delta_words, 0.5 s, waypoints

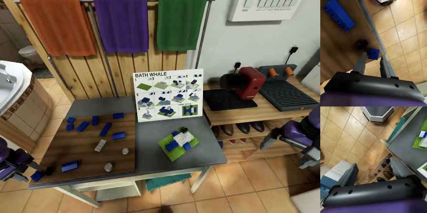R 398 402 190, 0 100 0, -82 0 57, 94. L -543 579 189, 0 100 0, -50 0 -86, 40. Base. Camera 639, 0 70 71, 100 0 0

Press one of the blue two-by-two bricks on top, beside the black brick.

R right 0 L down 29 tipaway 0 B500500500
